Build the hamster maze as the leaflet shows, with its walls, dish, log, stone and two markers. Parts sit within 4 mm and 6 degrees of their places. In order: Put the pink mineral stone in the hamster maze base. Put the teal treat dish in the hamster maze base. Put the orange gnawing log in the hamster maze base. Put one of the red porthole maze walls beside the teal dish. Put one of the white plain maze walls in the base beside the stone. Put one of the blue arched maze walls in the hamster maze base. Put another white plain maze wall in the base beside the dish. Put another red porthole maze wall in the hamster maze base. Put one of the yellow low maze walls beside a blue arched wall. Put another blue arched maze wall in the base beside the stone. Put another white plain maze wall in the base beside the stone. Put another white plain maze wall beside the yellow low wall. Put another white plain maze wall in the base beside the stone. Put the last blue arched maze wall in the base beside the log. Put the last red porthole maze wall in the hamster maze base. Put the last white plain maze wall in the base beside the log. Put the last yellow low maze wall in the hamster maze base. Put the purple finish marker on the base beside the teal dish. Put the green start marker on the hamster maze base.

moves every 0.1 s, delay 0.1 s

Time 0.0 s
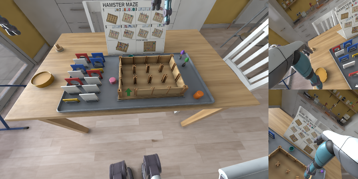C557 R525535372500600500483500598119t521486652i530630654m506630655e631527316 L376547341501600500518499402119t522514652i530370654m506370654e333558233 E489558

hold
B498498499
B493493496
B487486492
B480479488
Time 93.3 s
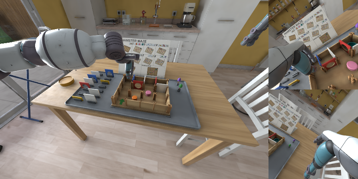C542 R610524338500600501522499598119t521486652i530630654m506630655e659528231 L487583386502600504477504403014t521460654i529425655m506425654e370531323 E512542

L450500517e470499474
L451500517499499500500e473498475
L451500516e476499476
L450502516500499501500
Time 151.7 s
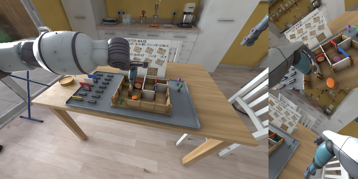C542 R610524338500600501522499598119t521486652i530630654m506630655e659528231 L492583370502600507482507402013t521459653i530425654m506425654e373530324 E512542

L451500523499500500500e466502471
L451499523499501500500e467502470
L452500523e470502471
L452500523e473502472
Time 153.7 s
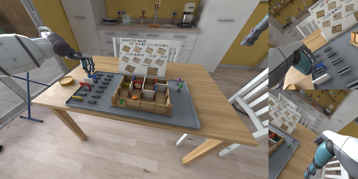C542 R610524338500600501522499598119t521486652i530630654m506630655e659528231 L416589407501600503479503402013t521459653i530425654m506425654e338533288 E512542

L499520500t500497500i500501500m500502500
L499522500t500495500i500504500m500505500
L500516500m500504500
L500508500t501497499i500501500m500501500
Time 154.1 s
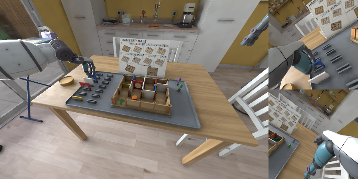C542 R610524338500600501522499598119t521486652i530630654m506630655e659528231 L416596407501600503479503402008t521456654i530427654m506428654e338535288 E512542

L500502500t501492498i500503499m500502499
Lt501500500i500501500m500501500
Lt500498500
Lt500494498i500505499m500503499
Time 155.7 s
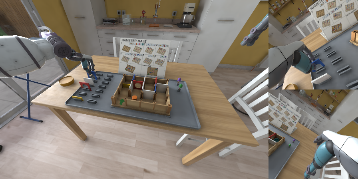C542 R610524338500600501522500598119t521486652i530630654m506630655e659528231 L416588407502600503479503402000t522451652i529430654m506431654e338534288 E512542

L516460492500500500500
L527469486
L536478481
L543488477500500500500e507494511
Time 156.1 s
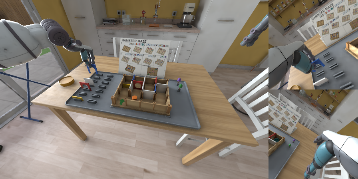C542 R610524338500600501522500598119t521486652i530630654m506630655e659528231 L424573402502600503479504402000t522451652i529431654m506431654e339531289 E512542

L546494475e508494512
L547498475500500500500e511494515
L548499475500500500500
L548501474
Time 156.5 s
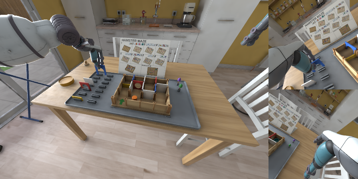C542 R610524338500600501522499598119t521486652i530630654m506630655e659529231 L444570392502600504479505402000t522451652i529431654m506431654e342529294 E512542

L547502474500500500500
L547500476e519494523
L547500475500500500500e522494525
L548499475e525495527
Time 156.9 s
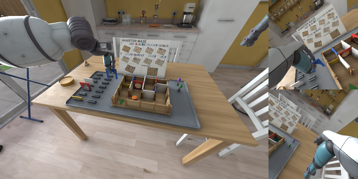C542 R610524338500600500522500598119t521486652i530630654m506630655e659528231 L464571380501600505479505402000t522451652i529430654m506431654e350527303 E512542

L548500475e526494527
L547500475501500500500e531492528
L546501474e533494528
L544502476e534495527
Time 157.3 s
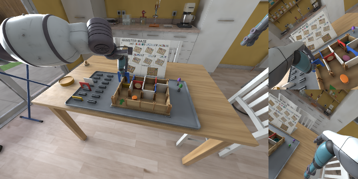C541 R610524338500600500522500598119t521486652i530630654m506630655e659528231 L484570369501600506480507402000t522451652i529430654m506431654e361524315 E512542

L540503480
L529506485
L518507490
L508505495500501499500
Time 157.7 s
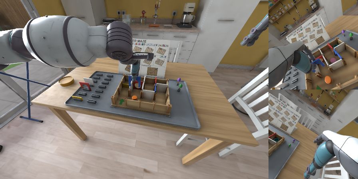C542 R610524338500600500522500598119t521486652i530630654m506630655e659528231 L499572361501600506480507402000t522451652i529430654m506431654e375523325 E512542

hold
hold
hold
L500502500500501501500
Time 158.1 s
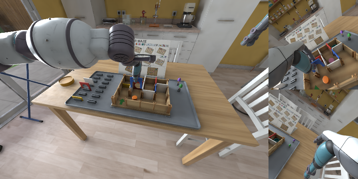C542 R610523338500600501522499598119t521486652i530630654m506630655e659528231 L500573360502600507479507402000t522451652i529430654m506431654e376524326 E512542

L500505500500503502500
L500508500
L499511500
L499512499e501504500
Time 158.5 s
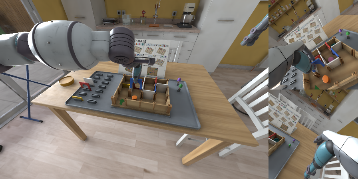C542 R610524338500600501522499598119t521486652i530630654m506630655e659528231 L500576360500600507476506403000t522451652i529430654m506431654e376525326 E512542

L500511500e500502500
L500510500501500500500
L500509500
L500506500
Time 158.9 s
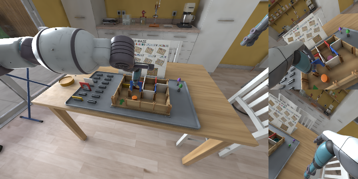C542 R610524338500600501522499598119t521486652i530630654m506630655e659528231 L500581360500600507476507403000t522451652i529430654m506431654e376527326 E512542

hold
hold
hold
L500507500
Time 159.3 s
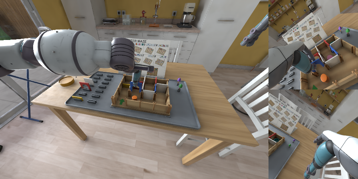C542 R610524338500600501522499598119t521486652i530630654m506630655e659528231 L500581360500600507476507403000t522451652i529430654m506431654e376528326 E512542

L500514500
L500520500
L500521500e502508501
L500519500
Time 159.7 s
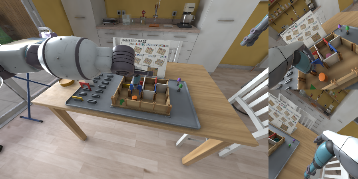C542 R610524338500600501522499598119t521486652i530630654m506630655e659528231 L500588360500600507476507403000t522451652i529430654m506431654e376531327 E512542

L500514500t501489497i500507498m500504498
L500510500t500496499i500502499m500501499
L500506500t500501500i500499500m500499500
L500503500
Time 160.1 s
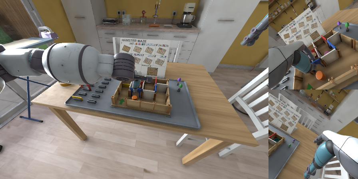C542 R610523338500600501522499598119t521486652i530630654m506630655e659528231 L500593360500600507476507403001t521452653i529430654m506430654e376533327 E512542

Li500499500m500499500
Lt500500499i500499500m500499500
Lt500503500i500497500m500497500
Li500497500m500497500
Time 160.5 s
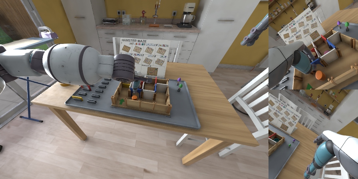C542 R610523338500600501522499598119t521486652i530630654m506630655e659528231 L500593360500600507476507403004t521453652i529428654m506429654e376533327 E512542

Li500498500
Lt500503500m500498500
L500498500t500503500
L500492500i500499500
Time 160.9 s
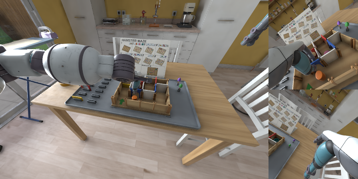C542 R610523338500600501522499598119t521486652i530630654m506630655e659528231 L500593360500600507476507403010t521456653i529426654m506426654e376533327 E512542

L499484500t500502501
L495480501i500499501
L488481503e489488492
L475484507499500500500e478490484
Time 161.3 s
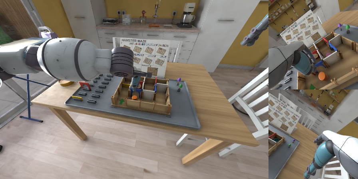C542 R610523338500600501522499598119t521486652i530630654m506630655e659528231 L498587361500600507476507403014t521459653i529425655m506425654e375531326 E512542

L462488509e468494475
L453494511e461501468
L449497512499499500500e458502464
L448500512e461504463
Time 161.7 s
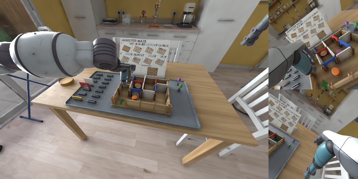C542 R610523338500600501522499598119t521486652i530630654m506630655e659528231 L482583365500600506476506403014t521459653i529425655m506425654e362529316 E512542

L449499512e462503461
L449500512e465502460
L448500512499499500500e469503461
L448500512e474503463
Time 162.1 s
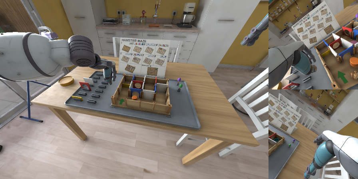C542 R610524338500600501522499598119t521486652i530630654m506630655e659529231 L460583370500600505477505403014t521459653i529425655m506425654e346530300 E512542

L448501513e475504463
L448500513e479503464
L448501512499499499500e480503465
L448500513
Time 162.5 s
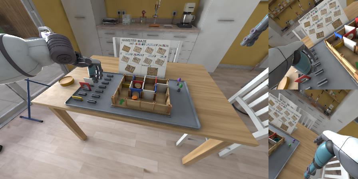C542 R610524338500600501522499598119t521486652i530630654m506630655e659529231 L437583376500600504478504403014t521459653i529425655m506425654e335532284 E512542

L449503512
L453505512
L459509510
L472512507
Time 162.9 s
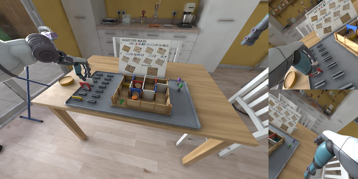C542 R610523338500600501522499598119t521486652i530630654m506630655e659528231 L416584381501600503478504402014t521459653i529425655m506425654e329533271 E512542

L485513504
L493509501
L498503500
hold
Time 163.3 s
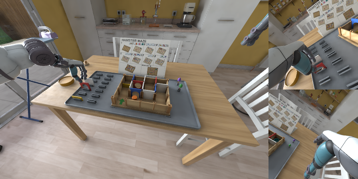C542 R610523338500600501522499598119t521486652i530630654m506630655e659528231 L410588383501600503478504402014t521459653i529425655m506425654e328534267 E512542

hold
L501510500499500500500
L500520500t500497500i500503500m500501500
L500521501t500495500i500505500m500505500
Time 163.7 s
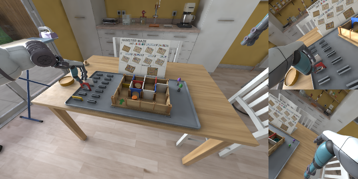C541 R610523338500600501522499598119t521486652i530630654m506630655e659528231 L410591383501600503478503402014t521459653i529425655m506425654e328534268 E512542

L500516501t501495499i500504499m500501500
L500509500t500498500m500501500
Li500501500m501500500
Lt501495498i500504499m500503499
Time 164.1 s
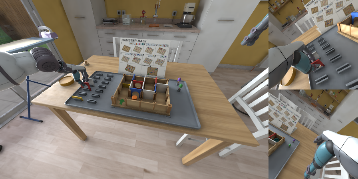C542 R610523338500600501522499598119t521486652i530630654m506630655e659528231 L410597383501600503478503402006t521455653i529429654m506427654e328535268 E512542

Lt501488496i500508497m500505498
Lt500501500i501500500m500501500
Lt500502501m500499501
Lt501495499i500503499m500501500
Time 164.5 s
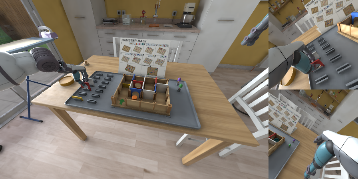C542 R610523338500600501522499598119t521486652i530630654m506630655e659528231 L410597383501600503478503402003t521453653i530430654m506430654e328535268 E512542

Lt501487496i499508497m500503498
Lt502483494i499511496m500505498
hold
Li500511496
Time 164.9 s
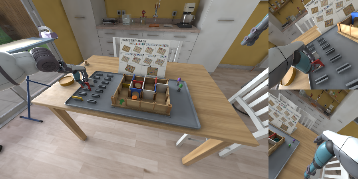C542 R610523338500600501522499598119t521486652i530630654m506630655e659528231 L410597383501600503478503402000t522451652i530431654m506430654e328535268 E512542

Lt501486495
hold
hold
L500492500
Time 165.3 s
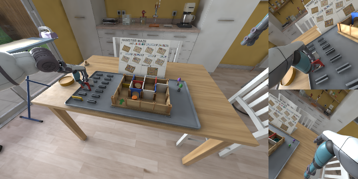C542 R610523338500600501522499598119t521486652i530630654m506630655e659528231 L410597383501600503478503402000t522451652i530431654m506430654e328535268 E512542

L500482500
L501469499
L502461499
L508458498500500500500
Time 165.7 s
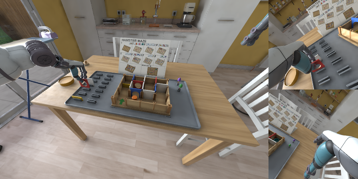C542 R610523338500600501522500598119t521486652i530630654m506630655e659528231 L411587382501600503478503402000t521451652i530432654m506430654e328534268 E512542

L517461496e502492509
L529469493e506492516
L539477491501500500500e509492521
L547488489e511494525
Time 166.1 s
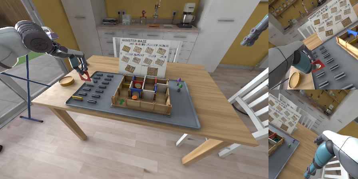C541 R610524338500600501522499598119t521486652i530630654m506630655e659528231 L420573380502600503479504402000t521451652i530432654m506430654e329532271 E512542

L550494488e514494529
L552499487e517495532
L552500487e518494533
L552500487501500500500e522492535
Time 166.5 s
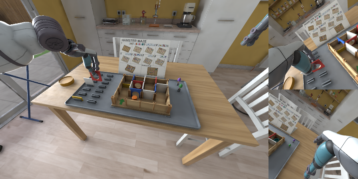C542 R610524338500600501522499598119t521486652i530630654m506630655e659529231 L441570375501600504479505402000t521451652i530432654m506430654e335529283 E512542

L551500488
L552501488
L551501488
L548502488e529495535
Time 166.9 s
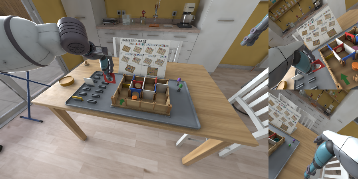C542 R610524338500600501522500598119t521486652i530630654m506630655e659528231 L463570369501600506479506402000t521451652i530432654m506430654e345527298 E512542

L542503489501500500500e528492530
L531505492
L520507495
L509506498
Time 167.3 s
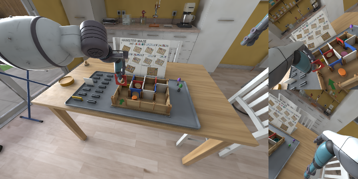C542 R610524338500600501522500598119t521486652i530630654m506630655e659528231 L479572365501600507479507402000t521451652i530432654m506430654e357524311 E512542

hold
hold
hold
L500507499500499500500
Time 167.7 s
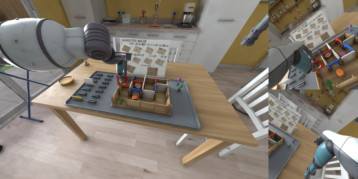C542 R610524338500600501522499598119t521486652i530630654m506630655e659528231 L480573365501600507479507402000t521451652i530432654m506430654e359525313 E512542

L500514499500498500500
L500515500
L500512501
L500510500m500505497
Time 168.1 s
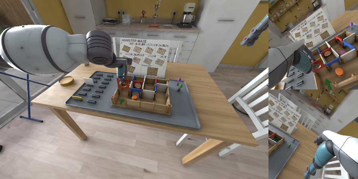C542 R610524338500600501522500598119t521486652i530630654m506630655e659528231 L480578365501600506481507402000t521451652i530432654m506430654e359527314 E512542

L500509500
L500506500
hold
hold
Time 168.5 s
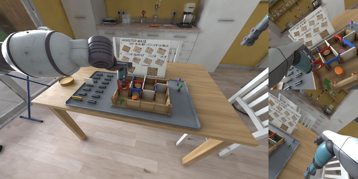C542 R610524338500600501522499598119t521486652i530630654m506630655e659528231 L480581365501600507481507402000t521451652i530432654m505431653e359529314 E512542

hold
L500506500
L500514500
L500520500e499504500
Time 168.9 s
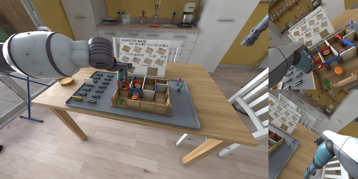C541 R610524338500600501522499598119t521486652i530630654m506630655e659528231 L480583365501600507481507402000t521451652i530432654m505431653e359529314 E512542

L500521500
L500518500
L500516499t501490497i499508498m501503499
L500510500t500496499i500503499m500501500
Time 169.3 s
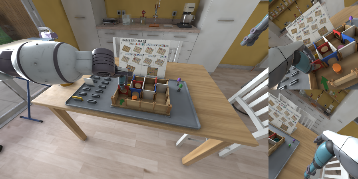C542 R610524338500600501522499598119t521486652i530630654m506630655e659528231 L481591365501600506481507402000t521451652i530432654m505431653e360532314 E512542

L499506500t500501500i500499500m500499500
hold
Li500499500
Lt500501500i500499500m500499500
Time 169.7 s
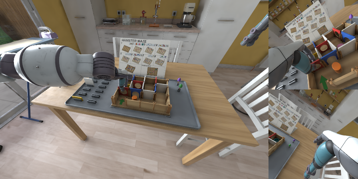C542 R610524338500600501522499598119t521486652i530630654m506630655e659528231 L480593365501600507481507402003t521453653i530430654m505429654e359534314 E512542

Lt500503500i500497500m500497500
Li500497500m500497500
Lt500503500
L500499500t500503500i500498500
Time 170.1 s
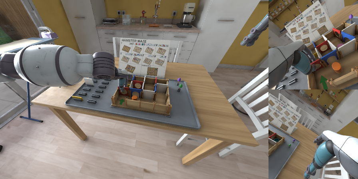C542 R610524338500600501522499598119t521486652i530630654m506630655e659528231 L480593365501600507481507402009t521456653i530427654m505426654e359534314 E512542

L500492500
L499484501m500499500
L494479503m500499501
L486481506t500501501i500499501
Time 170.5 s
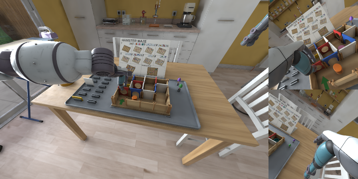C542 R610524338500600501522499598119t521486652i530630654m506630655e659528231 L480589365501600507481507402012t521458653i530426654m505426654e359532314 E512542

L473485512e482491481
L461490517i500499500
L453495520499500500500
L449498521
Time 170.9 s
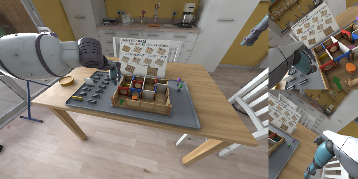C542 R610524338500600501522499598119t521486652i530630654m506630655e659528231 L467583371501600506481506402014t521459654i530425655m505425655e352530306 E512542

L449499522499501500500
L449500522e477500468
L449500522
L449500522500500500500
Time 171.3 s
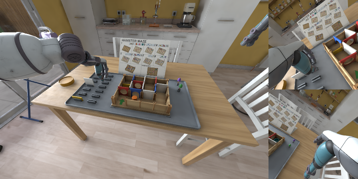C542 R610524338500600501522499598119t521486652i530630654m506630655e659528231 L445583380501600505480505402014t521459654i530425654m505425655e341531292 E512542

L449501522499500500500
L450502522
L453506521
L459510518500501500500
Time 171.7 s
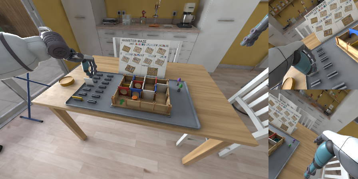C542 R610524338500600501522499598119t521486652i530630654m506630655e659528231 L424584390501600503479504402014t521459654i530425654m505425655e335533282 E512542

L471513513
L484514507500500500500
L494509503
hold
